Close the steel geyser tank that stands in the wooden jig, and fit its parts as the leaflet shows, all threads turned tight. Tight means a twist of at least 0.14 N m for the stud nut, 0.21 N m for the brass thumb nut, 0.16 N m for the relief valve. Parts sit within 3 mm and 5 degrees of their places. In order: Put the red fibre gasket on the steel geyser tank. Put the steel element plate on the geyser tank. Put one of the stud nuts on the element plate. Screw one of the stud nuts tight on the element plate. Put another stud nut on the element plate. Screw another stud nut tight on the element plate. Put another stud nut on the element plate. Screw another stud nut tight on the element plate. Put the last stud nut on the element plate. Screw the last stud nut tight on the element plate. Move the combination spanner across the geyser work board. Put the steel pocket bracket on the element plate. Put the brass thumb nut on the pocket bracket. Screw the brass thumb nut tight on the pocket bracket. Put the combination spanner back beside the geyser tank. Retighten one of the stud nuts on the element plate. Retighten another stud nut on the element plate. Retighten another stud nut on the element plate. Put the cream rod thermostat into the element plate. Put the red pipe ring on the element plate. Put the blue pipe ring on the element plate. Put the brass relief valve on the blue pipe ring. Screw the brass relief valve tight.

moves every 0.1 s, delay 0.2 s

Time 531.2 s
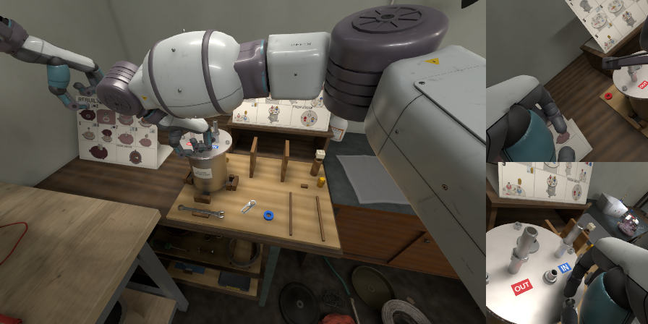C540 R465588363501600500593500537005t518539633i534573635m509556586e545515319 L398552371500600500463500407011t524464633i526420635m509446593e332534255 E511540

Rt501506499i499494498
Rt505507499i496493498
Rt506505499i496494498
hold
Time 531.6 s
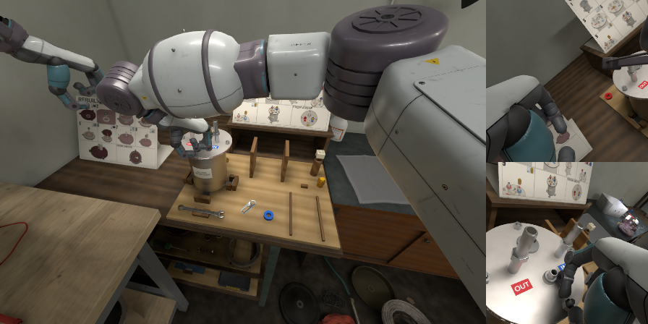C540 R465588363501600500593500537000t514545632i536566634m509556586e545515319 L398552371500600500463500407011t524464633i526420635m509446593e332534255 E511540

Rt506504498i497496498
Rt506504498i496497498
Rt507504498i496497498
Rt507504497i495497497
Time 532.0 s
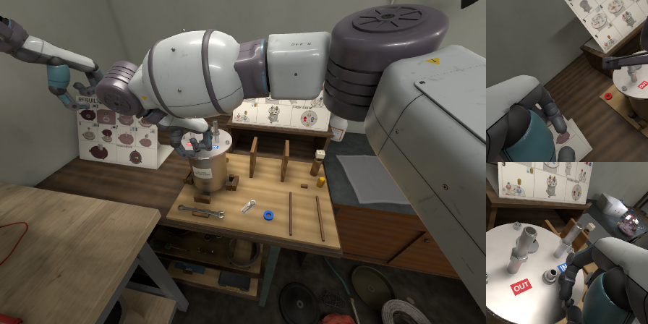C540 R465588363500600500593500537000t517544633i535567635m509556586e545515319 L398552371500600500463500407011t524464633i526420635m509446593e332534256 E511540

Rt507504497
Rt507505497i496496497
Rt506505498
Rt503500500i498500500
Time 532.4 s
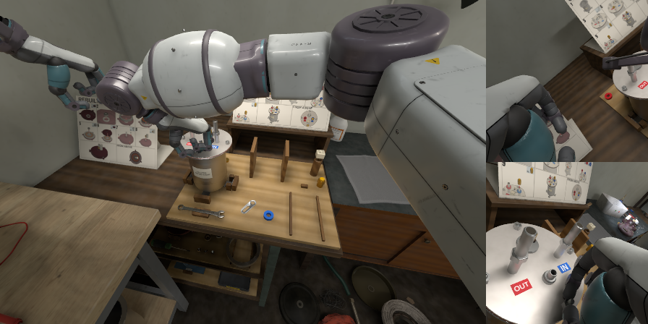C540 R465588363500600500593500537000t523542633i529570635m509556586e545515319 L398552371500600500463500407011t524464633i526420635m509446593e332534255 E511540

Rt502497500i500503500
Rt501496500i499505500
Rt499497500i501504500
Rt494499500i505501500
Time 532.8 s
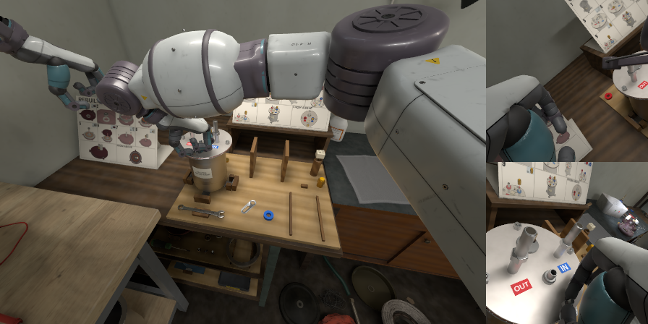C540 R465588363500600500593500537004t525540633i527572635m509556586e545515319 L398552371500600500463500407011t524464633i526420635m509446593e332534255 E511540

Rt490502500i509498500
Rt489504500i510495499
Rt493505500i506495499
Rt499506499i501494499
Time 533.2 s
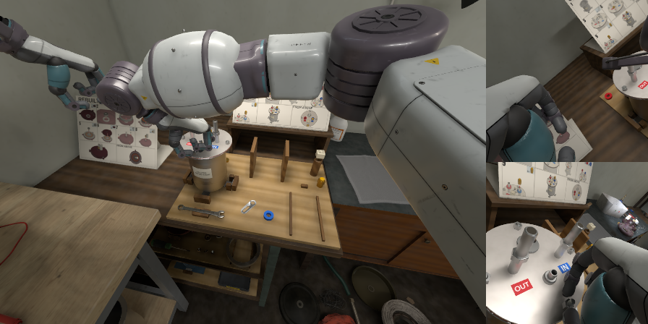C540 R465588363501600500593500537005t518539633i534573635m509556586e545515319 L398552371500600500463500407011t524464633i526420635m509446593e332534255 E511540

Rt504507499i497494499
Rt505507498i495493498
Rt505504499i496496498
Rt506504499
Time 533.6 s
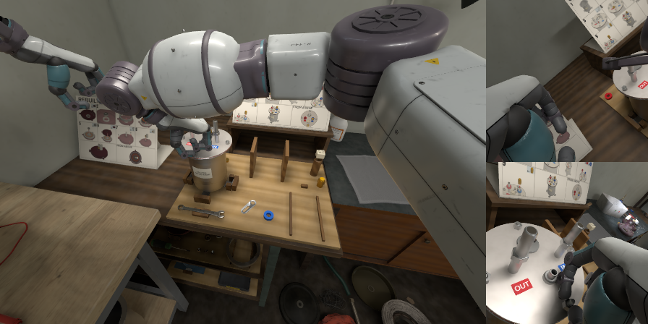C540 R465588363501600500593500537000t514545632i537566634m509556586e545515319 L398552371500600500463500407011t524464633i526420635m509446593e332534255 E511540

Rt506504498i497497497
Rt507504498i497497498
Rt507504497i496497497
Rt507504497i495496497
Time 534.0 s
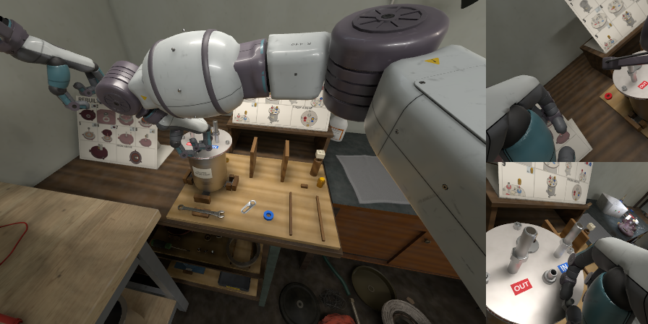C540 R465588363500600500593500537000t517544633i534568635m509556586e545515319 L398552371500600500463500407011t524464633i526420635m509446593e332534256 E511540

Rt507504497i496496497
Rt507505498
Ri499496498
Rt502499500i499502500
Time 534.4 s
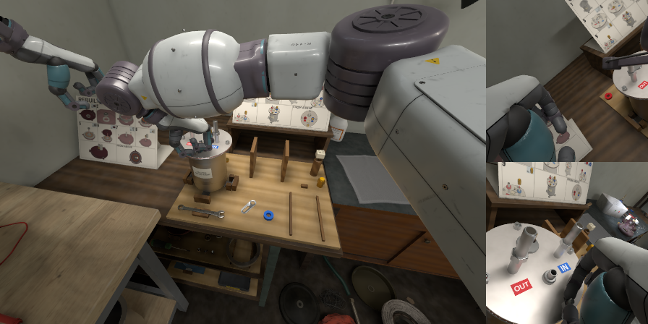C540 R465588363501600500593500537000t523542633i528570635m509556586e545515319 L398552371500600500463500407011t524464633i526420635m509446593e332534255 E511540

Rt501496500i499505500
hold
Rt497497500i503503500
Rt492500500i508499500
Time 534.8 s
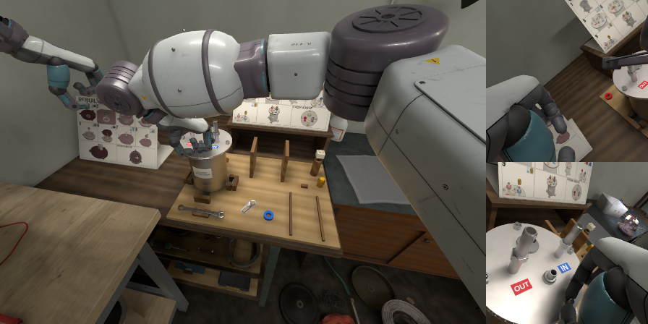C540 R465588363500600500593500537006t525539633i527574635m509556586e545515319 L398552371500600500463500407011t524464633i526420635m509446593e332534255 E511540

Rt488503500i510496500
Rt490505500i508495499
Rt496506500i503495499
Rt502507499i498494498
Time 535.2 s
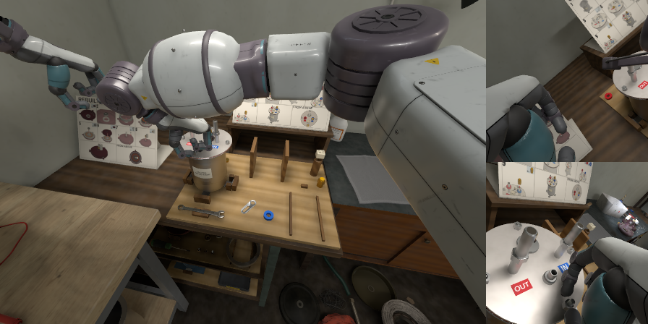C540 R465588363501600500593500537002t514541633i537571635m509556586e545515319 L398552371500600500463500407011t524464633i526420635m509446593e332534255 E511540

Rt505507498i495493498
Rt506505499
hold
Rt506504498i497496498
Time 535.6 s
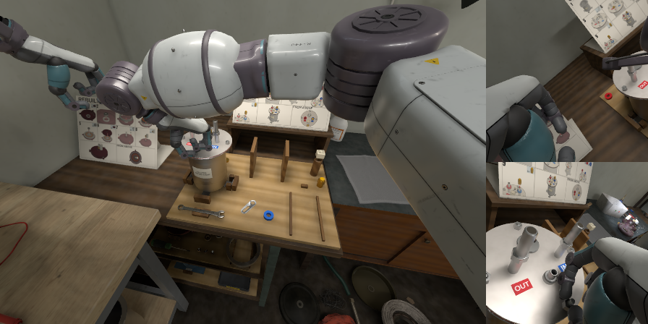C540 R465588363501600500593499537000t514545633i536567634m509556586e545515319 L398552371500600500463500407011t524464633i526420635m509446593e332534255 E511540

Rt506503498i496496498
Rt507503497i496497497
Rt507504497i496497497
Rt507505497i496497497
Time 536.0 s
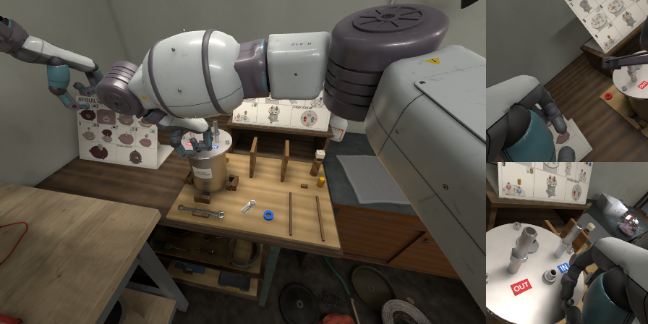C540 R465588363500600500593500537000t518543633i532568635m509556586e545515319 L398552371500600500463500407011t524464633i526420635m509446593e332534255 E511540

Rt507505498
Rt506505498
Rt503499500i499500500
Rt501497500i499503500
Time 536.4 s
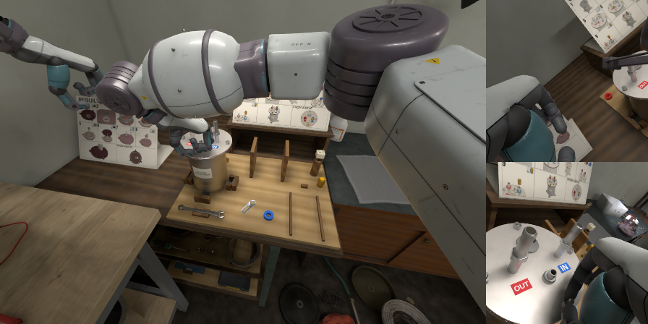C540 R465588363501600500593499537000t524542633i528570635m509556586e545515319 L398552371500600500463500407011t524464633i526420635m509446593e332534256 E511540

Rt501496500i499505500
Rt498497500i501504500
Rt494499500i506501500
Rt489502500i510497500
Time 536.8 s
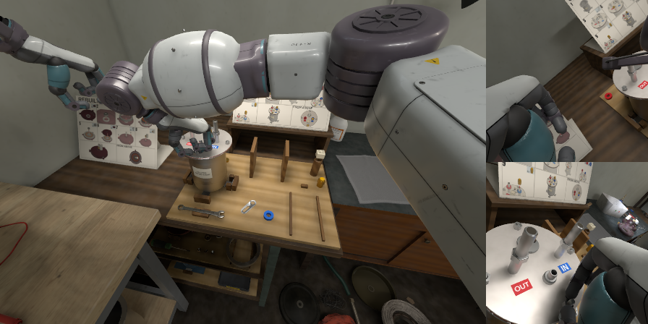C540 R465588363500600500593500537006t525539633i527574635m509556586e545515318 L398552370500600500463500407011t524464633i526420635m509446593e332534255 E511540

Rt489504500i510495500
Rt494505500i505495499
Rt500506499i500494498
Rt504507499i496493498
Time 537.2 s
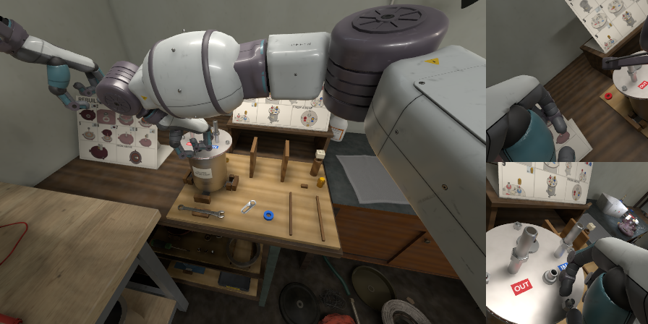C540 R465588363501600500593500537002t514541633i538571635m509556586e545515319 L398552371500600500463500407011t524464633i526420635m509446593e332534255 E511540

Rt505507498i495493498
Rt506504499i497496499
Ri497497498
Rt506504498i496497498
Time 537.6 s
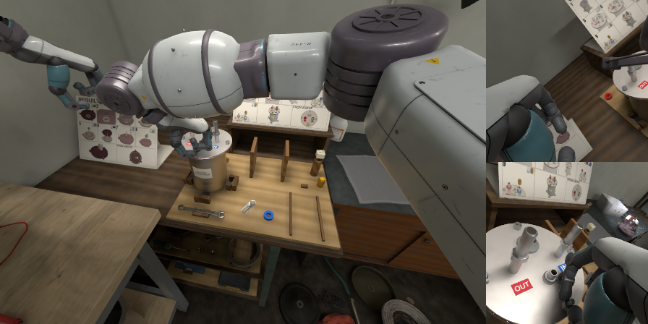C540 R465588363501600500593499537000t515545633i536566635m509556586e545515319 L398552371500600500463500407011t524464633i526420635m509446593e332534255 E511540

Rt507504498
Rt507504497i496497497
Rt507504497i496497497
Rt507505497i496496497
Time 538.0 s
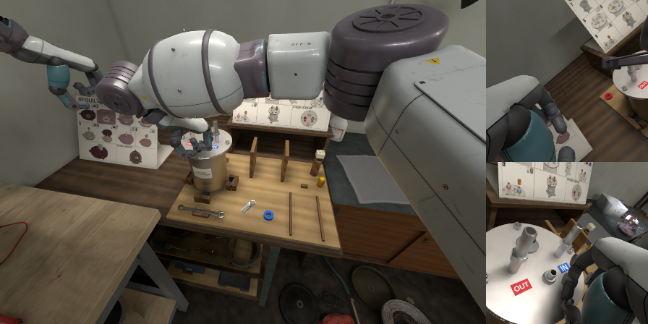C540 R465588363500600500593500537000t519543633i532569635m509556586e545515319 L398552371500600500463500407011t524464633i526420635m509446593e332534256 E511540

Rt506505498i498496498
Rt505505498
Rt502498500i499502500
Rt502496500i499505500
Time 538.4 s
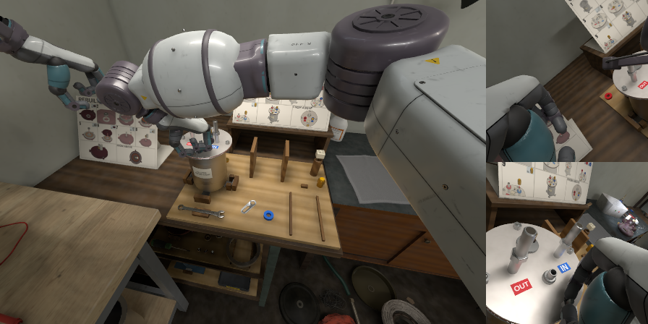C540 R465588363500600500593500537000t525542633i528570635m509556586e545515319 L398552371500600500463500407011t524464633i526420635m509446593e332534256 E511540

Rt500496500
Rt495498500i504502500
Rt490501500i508499500
Rt488504500i510496499
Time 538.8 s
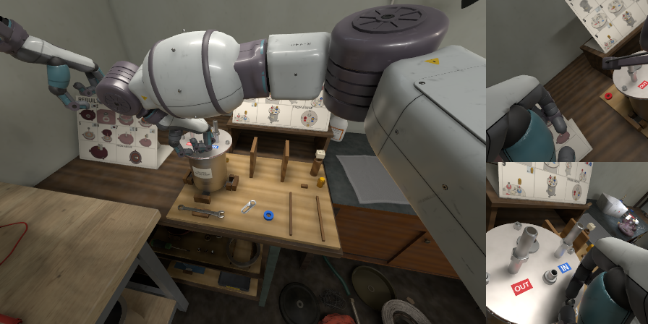C540 R465588363500600500593500537006t524538633i528574635m509556586e545515318 L398552370500600500463500407011t524464633i526420635m509446593e332534255 E511540

Rt492505500i507495499
Rt498505500i503494499
Rt503506499i498494499
Rt505507498i495493498
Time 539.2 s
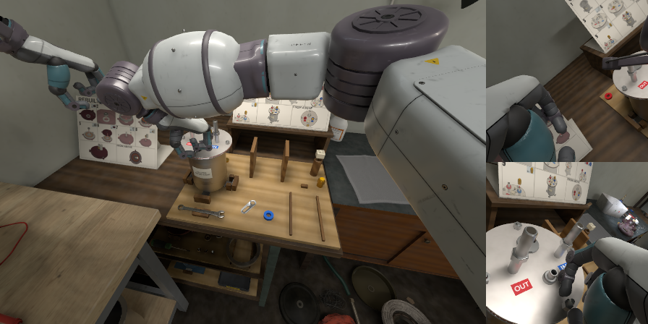C540 R465588363501600500593500537000t513543633i538570634m509556586e545515319 L398552371500600500463500407011t524464633i526420635m509446593e332534255 E511540

Rt505505499
hold
Rt506504498i497497498
Rt507504498i496497498
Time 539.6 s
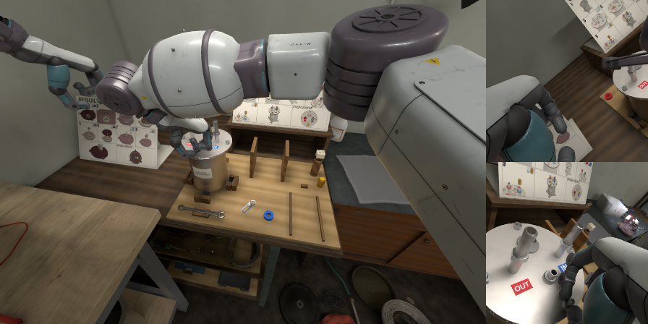C540 R465588363501600500593499537000t515545633i536567635m509556586e545515319 L398552371500600500463500407011t524464633i526420635m509446593e332534255 E511540

Rt507503497i495497497
Rt508504497i496497497
Rt507504497i497496497
Rt506505498i497496498
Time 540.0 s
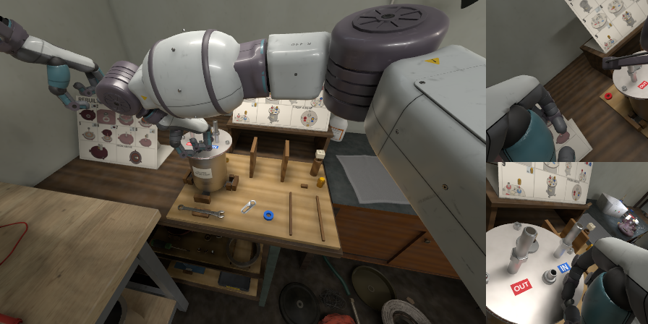C540 R465588363500600500593500537000t520543633i531569635m509556586e545515319 L398552371500600500463500407011t524464633i526420635m509446593e332534255 E511540

Rt505505498i499496498
Rt502499500i499501500
Rt502496500i500504500
Ri499505500
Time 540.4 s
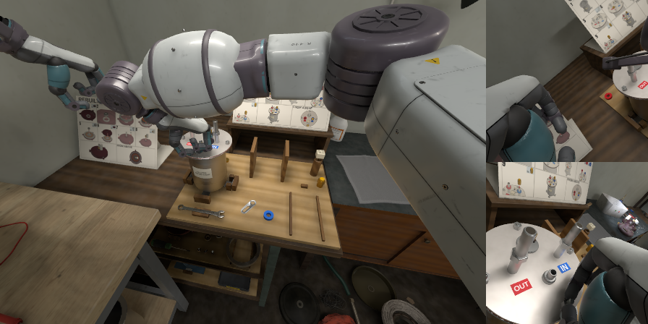C540 R465588363500600500593500537001t525542633i527570635m509556586e545515319 L398552371500600500463500407011t524464633i526420635m509446593e332534256 E511540

Rt497497500i502503500
Rt492500500i507500499
Rt489503500i510497499
Rt490505500i509495500
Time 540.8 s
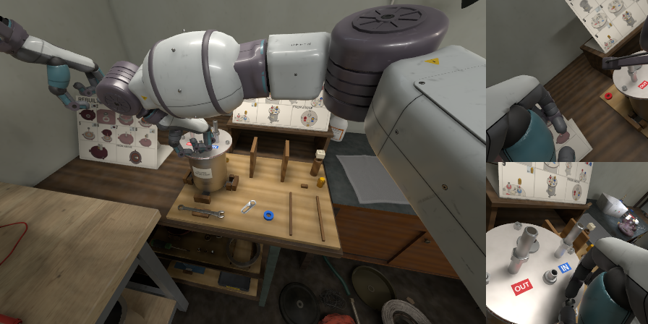C540 R465588363501600500593500537007t524538633i529574635m509556586e545515318 L398552370500600500463500407011t524464633i526420635m509446593e332534255 E511540

Rt495505500i504495500
Rt501506499i499494499
Rt505507499i496493498
Rt506505499i496494498
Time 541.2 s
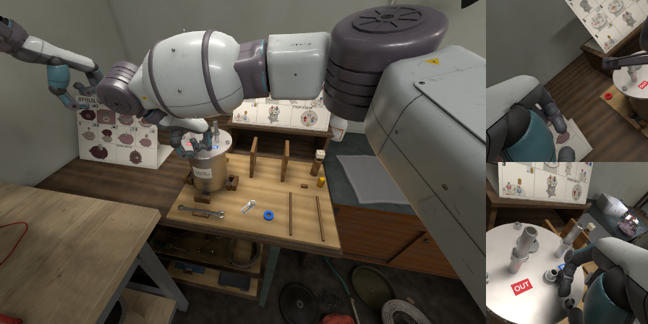C540 R465588363501600500593500537000t514544633i538568634m509556586e545515319 L398552371500600500463500407011t524464633i526420635m509446593e332534255 E511540

hold
Ri496497498
Rt506504498
Rt507503497i495497497
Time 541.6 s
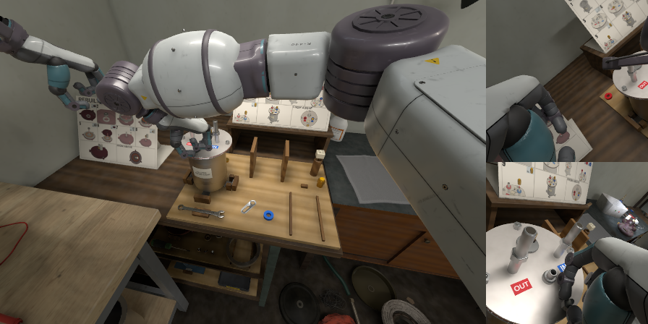C540 R465588363500600500593500537000t516545633i536567635m509556586e545515319 L398552371500600500463500407011t524464633i526420635m509446593e332534256 E511540

Rt508504497i496497497
Rt508504497i496497497
Ri497496497
Rt506505498
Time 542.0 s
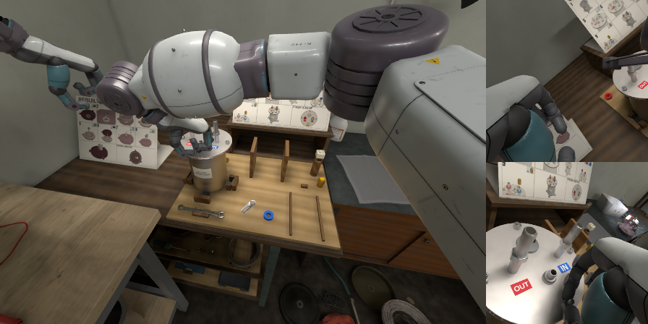C540 R465588363500600500593500537000t522543633i530569635m509556586e545515319 L398552371500600500463500407011t524464633i526420635m509446593e332534256 E511540

Rt503500500i499500500
Rt502497500i499503500
Rt501496500i499505500
Rt499497500i500504499
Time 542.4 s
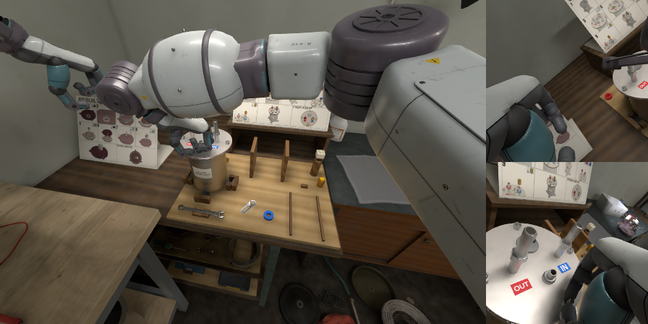C540 R465588363500600500593500537001t525542633i528570635m509556586e545515319 L398552371500600500463500407011t524464633i526420635m509446593e332534256 E511540

Rt494499500i505501500
Rt490501500i509498500
Rt489504500i510495500
Rt493505500i506495500
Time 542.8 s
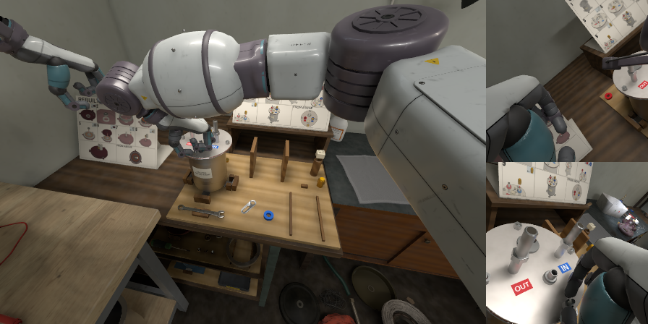C540 R465588363501600500593500537006t520539633i532574635m509556586e545515319 L398552371500600500463500407011t524464633i526420635m509446593e332534255 E511540

Rt499506499i501494499
Rt504507499i497494498
Rt505507499i495493498
Rt505504499i496496498
